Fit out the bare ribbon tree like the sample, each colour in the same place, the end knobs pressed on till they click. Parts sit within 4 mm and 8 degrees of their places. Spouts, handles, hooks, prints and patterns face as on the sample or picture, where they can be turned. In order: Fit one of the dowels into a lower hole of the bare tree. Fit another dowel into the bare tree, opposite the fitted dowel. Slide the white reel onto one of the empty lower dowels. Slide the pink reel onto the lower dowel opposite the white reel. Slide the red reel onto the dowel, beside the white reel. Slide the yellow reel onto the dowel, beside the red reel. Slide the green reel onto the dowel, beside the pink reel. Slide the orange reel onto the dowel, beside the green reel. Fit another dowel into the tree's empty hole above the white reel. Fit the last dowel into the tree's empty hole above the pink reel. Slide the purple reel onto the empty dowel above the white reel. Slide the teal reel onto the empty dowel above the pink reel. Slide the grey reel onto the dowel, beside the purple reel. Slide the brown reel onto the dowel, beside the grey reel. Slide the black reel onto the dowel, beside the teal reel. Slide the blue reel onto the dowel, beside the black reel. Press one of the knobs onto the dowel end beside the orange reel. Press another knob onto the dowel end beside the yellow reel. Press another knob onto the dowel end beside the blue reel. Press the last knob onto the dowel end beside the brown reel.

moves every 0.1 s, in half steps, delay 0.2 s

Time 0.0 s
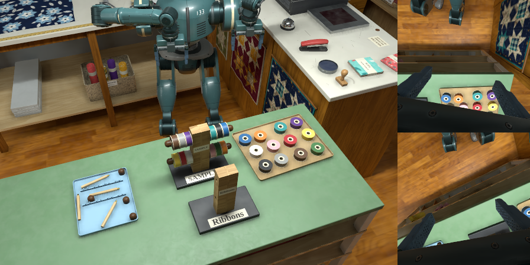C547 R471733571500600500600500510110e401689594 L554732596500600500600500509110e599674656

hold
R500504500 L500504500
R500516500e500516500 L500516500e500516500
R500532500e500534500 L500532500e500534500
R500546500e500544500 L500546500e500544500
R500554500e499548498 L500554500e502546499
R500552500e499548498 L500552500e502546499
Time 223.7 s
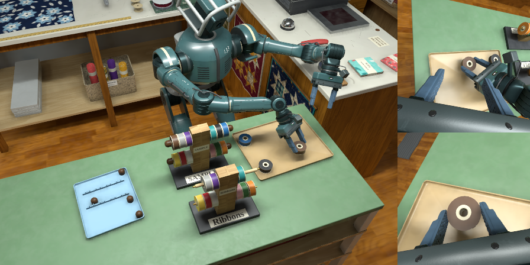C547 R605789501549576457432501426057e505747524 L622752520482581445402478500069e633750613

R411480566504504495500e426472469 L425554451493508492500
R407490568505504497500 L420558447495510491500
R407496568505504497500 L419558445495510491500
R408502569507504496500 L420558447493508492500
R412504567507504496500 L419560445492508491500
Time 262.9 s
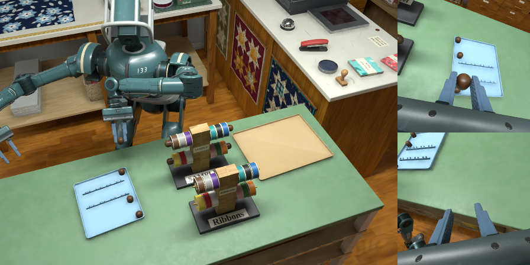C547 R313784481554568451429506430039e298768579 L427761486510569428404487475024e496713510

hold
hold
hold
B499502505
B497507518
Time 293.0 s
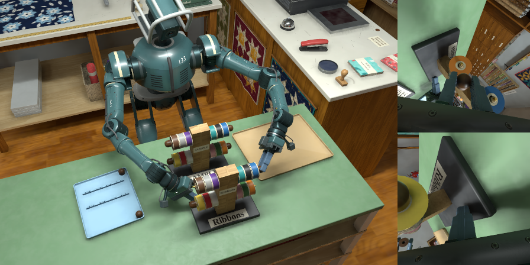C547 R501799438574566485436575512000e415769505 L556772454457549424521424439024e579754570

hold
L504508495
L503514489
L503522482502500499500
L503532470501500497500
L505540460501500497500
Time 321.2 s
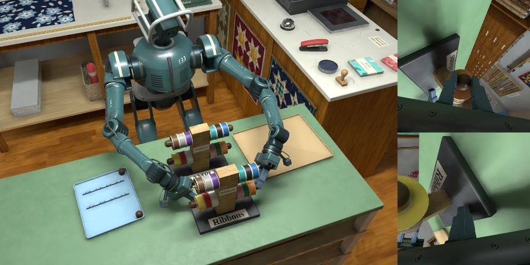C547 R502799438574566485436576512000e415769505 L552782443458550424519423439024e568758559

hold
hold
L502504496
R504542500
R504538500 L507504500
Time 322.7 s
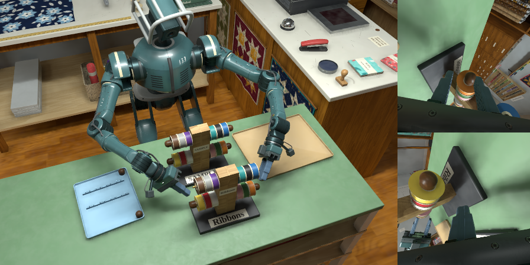C547 R487785441574565483435576507000e400767504 L558782454466554423512422439038e578756569

R433460500472484512500 L491514588499492463500
R444474500472484512500 L488514588500492461500e526474564
R456488500470486513500 L487514586500494461500
R472506500470488513500 L483512586503494461500
R484516500474488511500 L480508581503496461500
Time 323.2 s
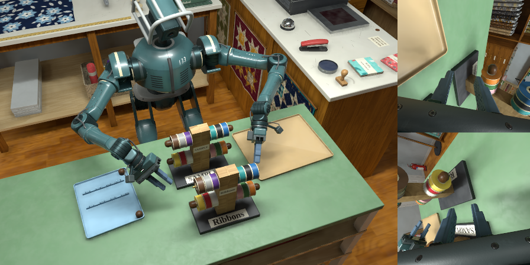C547 R470774441571566476429567479033e384762507 L556785477493559420490419442038e589748589

R492522502481490507500 L475508580505496460500
R497516502489494504500 L470508575509498460500e500488504
R500510500495498503500 L463504572512500461500
L458502566515500461500
R501500502 L451502559517500465500
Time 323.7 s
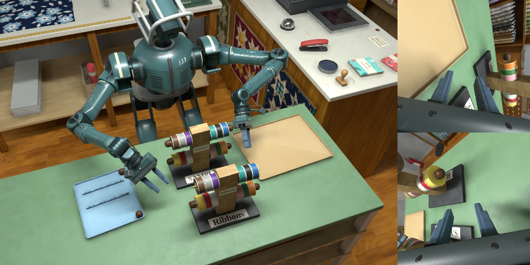C547 R466778442568567469427556461039e379764509 L550786499516561422464430438038e591747598

L443502554521500465500
L436500544524502465500
L429498537528502468500
L422496529530500471500
L418494522530498476500e406446390
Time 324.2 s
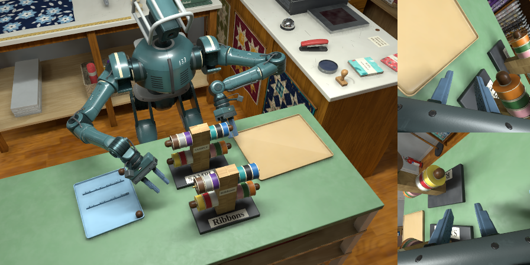C547 R467778442568567469427556461039e379764509 L535786513535565432445456429038e586742583

L422494513530498480500e399432410
L431494508525498483500e403430433
L449498504519498489500e429452461
L469496502513498495500e454470480
L486498499e480484493
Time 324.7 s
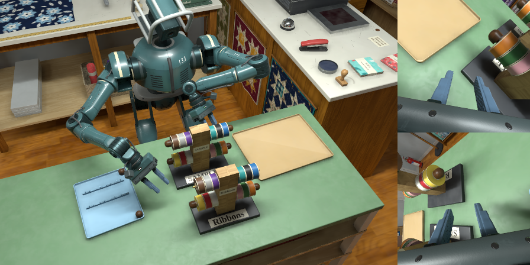C547 R466778442568567469427556461039e379764509 L514784517550571451440487421038e559725556

Le495496499
L500502500
hold
hold
hold
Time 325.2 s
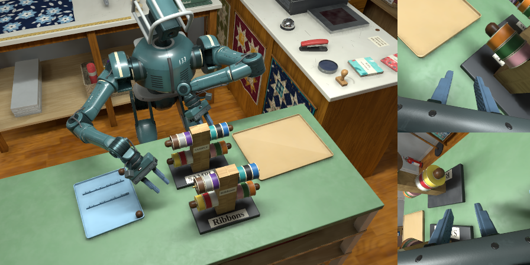C547 R467778442568567469427556461039e379764509 L513784517551572453440490420038e556724555

L498498501
L498496504
L498496504
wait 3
B500498494
B501495480
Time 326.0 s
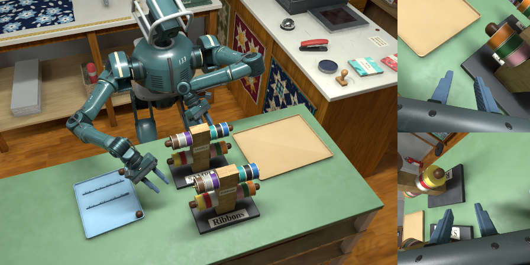C547 R467778442568567469427556461039e379764509 L512784518551572453440490420038e556723555

B501492462
B501489447
B502486437
B502485434
B502486437
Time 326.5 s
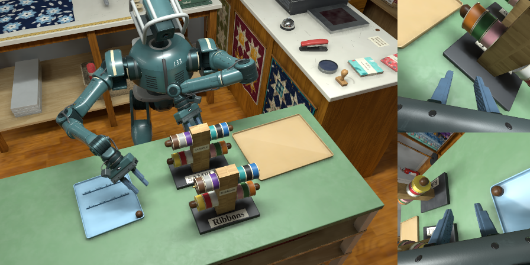C547 R437778440562567459422556473039e360764520 L494783509543572446429490430038e543723539

B501487444
B501490456
B501494473
hold
hold
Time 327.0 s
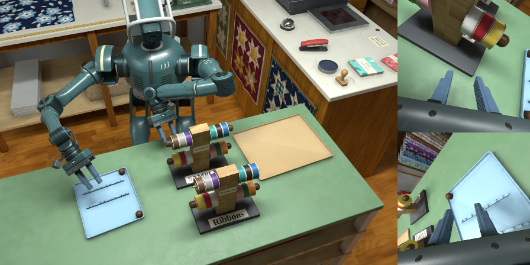C547 R402778445554566449419556487039e341764535 L470783502533572439418490444038e525723524

hold
hold
hold
R504498500498500501500 L485502495e482488501
R511498498496498505500 L469506486502502499500e463478501
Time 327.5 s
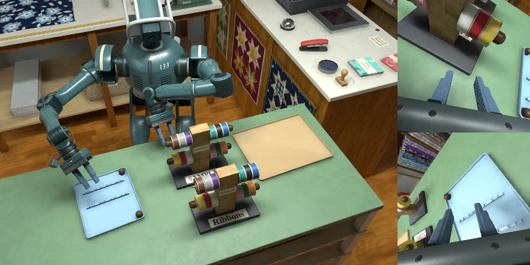C547 R401778445554567448418556487039e340764537 L469784502532572439418490444038e523723523

R516504491495496507500 L441510474503504498500e441488495
R517512485493496508500 L419514464505506497500
R514518485493496508500 L404516459505506497500
R511518487495498507500 L399516457505508497500
R507512492 L395518455506508499500
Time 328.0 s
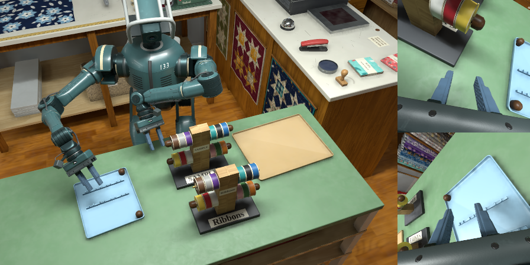C547 R405779442551567447415550482039e342764535 L452787494532574440416494447038e506723521

L395520455508508498500
L400520456505508497500
L410520460503508498500
L432516470503506498500
L457510481
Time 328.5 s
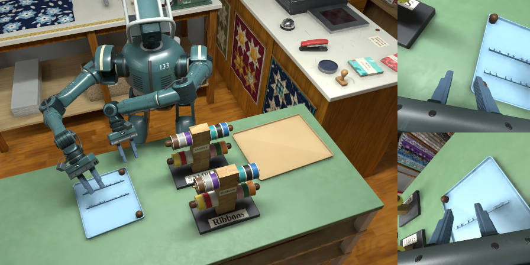C547 R405781441550568446415549482039e344764534 L428791484531576443413499451038e487729520

L479504491
L494502497
hold
hold
hold
hold
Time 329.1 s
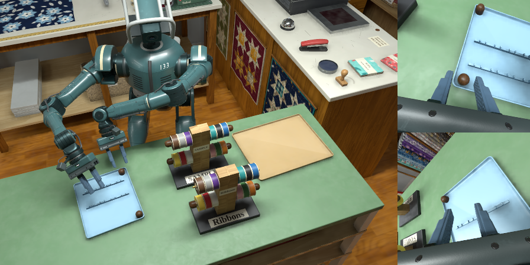C547 R405781441550568446415549482039e344764534 L420793480530576443412500453038e476734523

L502500499
hold
hold
R502500499
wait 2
L500504496
L500510493
L500520488503500501500
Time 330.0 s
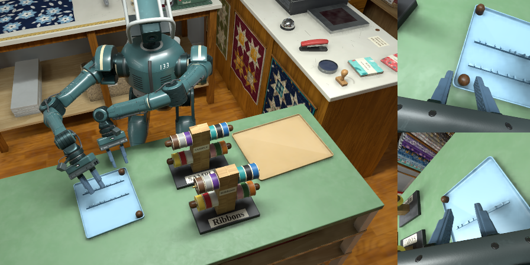C547 R406781441550568446415549482039e344764534 L420793480530576443412500453038e477734522

L500526488
L498524489
L494518494
L491508496
L487502494
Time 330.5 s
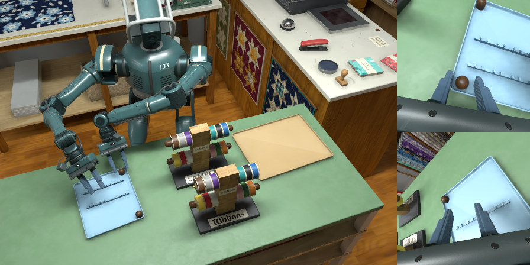C547 R406781441550568446415549482039e344764534 L420799477530577444412500453038e475738522

L483500491500502500500
L482502489
L483502491
L484500493
hold
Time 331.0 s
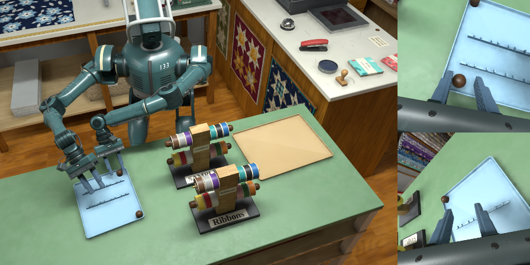C547 R406781441550568446415549482039e344764534 L416799475530577444411500454038e471740524

L495500499
L502500499
L505502501
L506504503
L506510503
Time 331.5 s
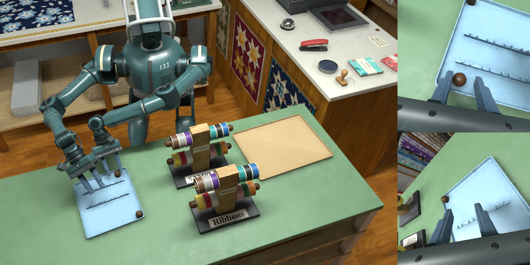C547 R406781441550568446415549482039e344764534 L415799475530577444411500454038e470740524

L504514502
L503516501
L500514500
L500510500
hold
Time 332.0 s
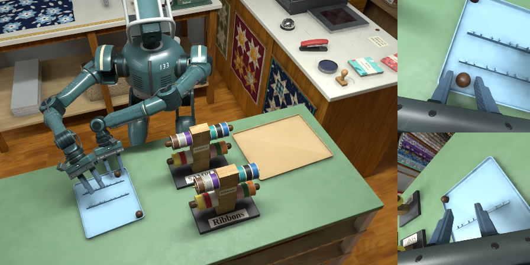C547 R406781441550568446415549482039e344764534 L416802475530577444411500454038e471741524

hold
L498502501
L498498501500500500476
hold
L500498500
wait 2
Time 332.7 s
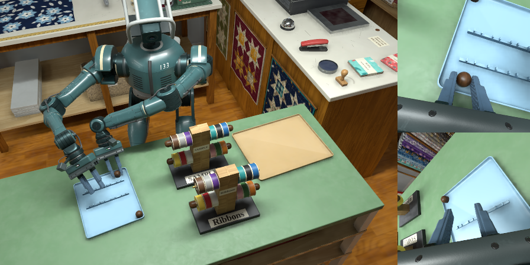C547 R406781441550568446415549482039e344764534 L416803475530577443411501454025e471741524

L500496500
L500490500
L501476502
R503502498498498501500 L505464504
R514504496495496507500 L514452513500498504500
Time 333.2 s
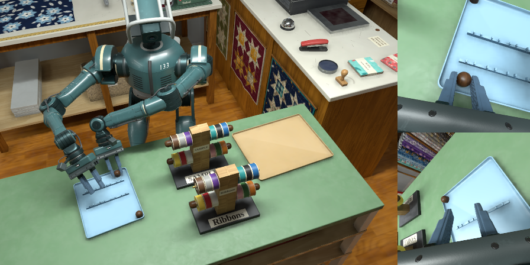C547 R406781441550568446415549482039e344764534 L416800475530577443411500454024e471740524

R526508494492494514500 L525448523498498508500
R544512488488492519500 L542446536496496514500
R555518484485490522500 L553450548498496517500
R565522481483490526500 L559456549498496524500
R572522477480488525500 L556464548497496527500
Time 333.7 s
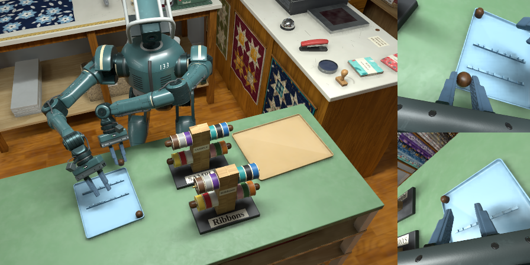C547 R412783439546569444411538474039e347764531 L423788481525578442413492452024e480732522

R577526474479488524500 L550472543497496527500e593490492
R576528472479488524500 L542480533497496527500
R573526471480488521500 L532488523499498522500
R567524472482488517500 L520492514498500513500
R548518479485490511500 L508498507500500504500
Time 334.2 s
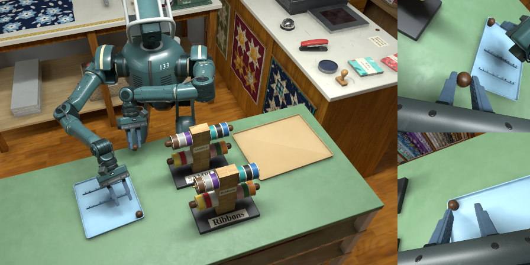C547 R434791431536567435409509458039e365764522 L436779493505580440419469451024e508726519

R530512487490494506500
R513506495 L500500500
hold
R500500500500500500500
hold
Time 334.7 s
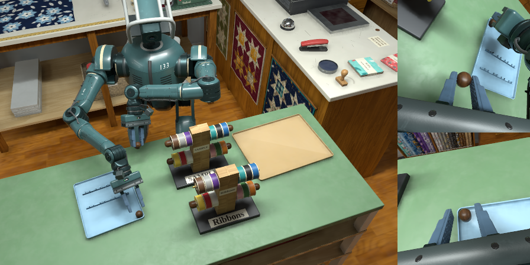C547 R441794428535564432411500454039e372765521 L438779494504580440420467451024e510726520

hold
R502504496
R504508495
R507516496
R504520495
R500518496
R495512496
R490506494
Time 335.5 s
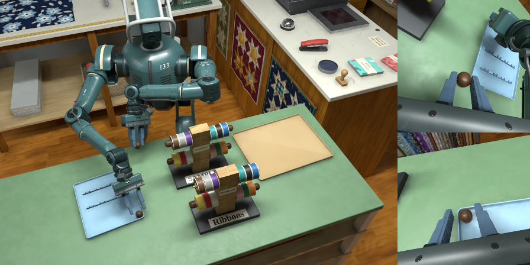C547 R443797427536564432411500454039e374766520 L438779494504580440420467451024e510726520

R486502492
R483500491
R483500491
R483500491
R486500492
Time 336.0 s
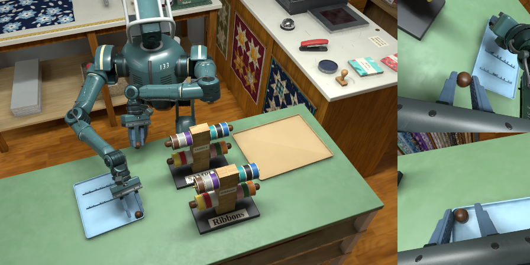C547 R440798426536564432411500454039e373767521 L438779494504580440420467451024e510726520

R490498494
hold
R501500502
R506502503
R507508505
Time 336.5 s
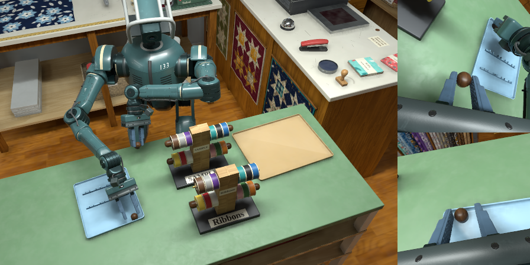C547 R437798424536564432411500454039e372767521 L438779494504580440420467451024e510726520

R507510505
R505514501
R503516501
R500516500
R498510501
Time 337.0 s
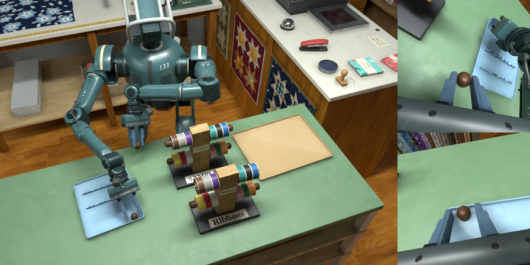C547 R438801425536564432411500454039e373768521 L438779494504580440420467451024e510726520

R500504500
hold
hold
R500502500
R500500500502500499476
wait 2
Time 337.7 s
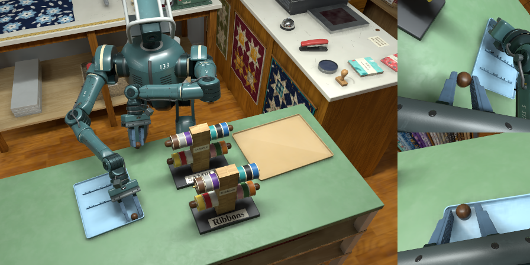C547 R438802425536564432411500454039e373769521 L438779494504580440420467451024e510726520

hold
hold
R500500500
R500498500
R500494500
R500486500
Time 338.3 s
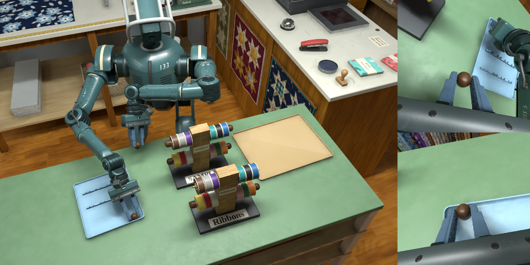C547 R438802425536564432411500454025e373769521 L438779494504580440420467451024e510726520

R500472500 L500496500
R500460500 L503490498500500504500
R495458503502502499500 L508472491502500511500
R489460504505504497500 L515452482505500516500
R477458511511510491500 L521432469506502522500
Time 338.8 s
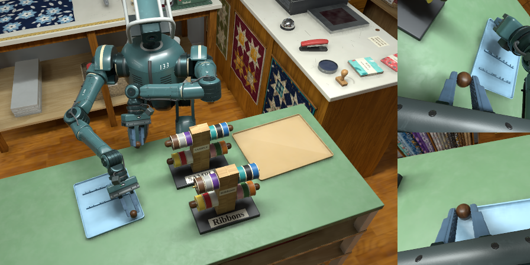C547 R438794425536565432411501454025e372765520 L438776493501580441421464450024e513725520

R463454517518516483500 L527420459507502528500
R454454520521520481500 L532416447508502530500
R451454519523520480500 L532420440507502528500
R453456518525522479500 L532426433504504528500
R452462516525522479500 L535432429504504528500
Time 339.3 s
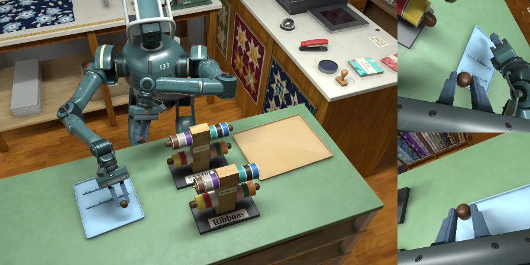C547 R428782429536570438407520469025e365760522 L446756481481582447430450448024e529725524

R451466512525522479500 L538436422504502528500e528506509
R452472509526522480500 L537440421503502526500
R454476508526524480500 L538442418503504526500
R455478506526524480500 L539448415505504525500
R455482506526524480500 L538452413503502526500
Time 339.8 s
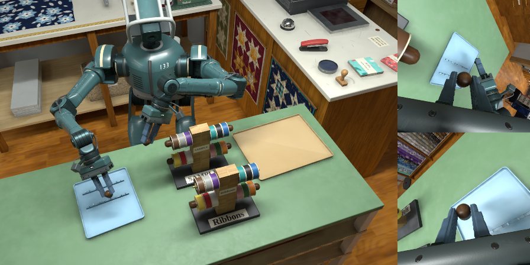C547 R417774432538575446409540493025e360757523 L454741463461578451441438448024e535727525

R454486504524524481500 L539454412502502527500
R457490502523524484500 L541460416501502525500
R461490500521522485500 L539466424502500524500
R469494499516516488500 L531476442502500520500
R481498499511510491500 L520486463501500513500
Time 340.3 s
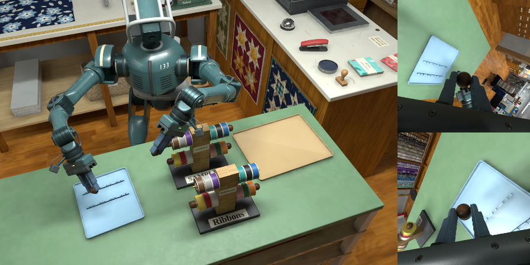C547 R404770434540580456420554526025e358752524 L466728438441567455457427446024e527728522

R493498500505506497500 L511494482
hold
hold
hold
B500501501
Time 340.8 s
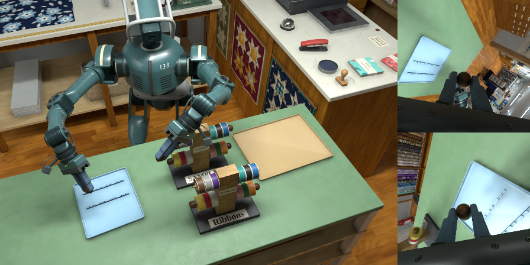C547 R402769434541581458423556532025e359751524 L469726433437564456462425446024e522727521

B499505511
R500500500 L502500499 B497512528
B494518544
B493521550
R501498502500500500500 B494519545
R497500499 B497512530
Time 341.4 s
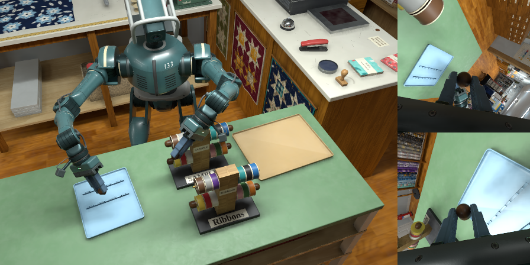C547 R423769432545581462421556525025e375751516 L490727437442564450467425443024e538727532

B499505514
B499506516
B498513532
B498520547
B498522551
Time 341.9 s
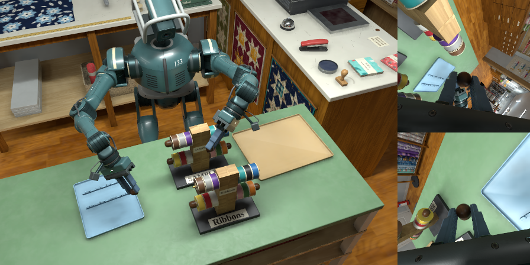C547 R446769431549581467419556517025e390751511 L512726444447564445472425440024e551727542

B498519542
B498511524
hold
hold
hold
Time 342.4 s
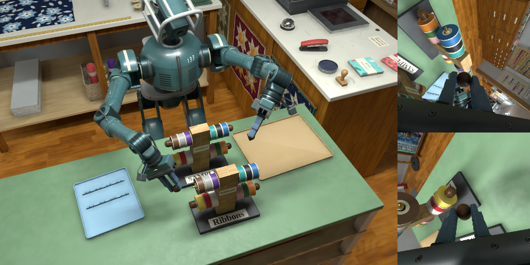C547 R481769435552581473417555506025e410751506 L544726456455564437482425437024e566727557

hold
hold
hold
L500502500
R501492502501502497500 L504508500498498504500
R503484505503506494500 L511518498495498507500
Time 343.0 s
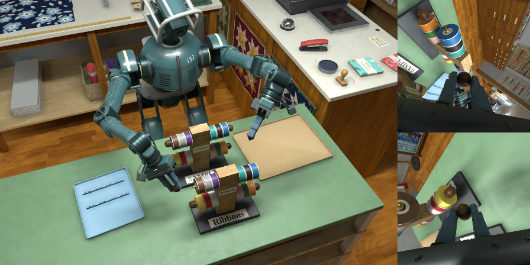C547 R479769434552581473417556506025e410751506 L543726456455564438481425437024e565727556

R506470506506512487500 L521532497492496514500
R510462506510518481500 L529544495487494521500
R512456505511522475500 L535556493486492527500
R512458505514522473500 L536560495485492530500
R509460499516522472500 L534556494486492527500
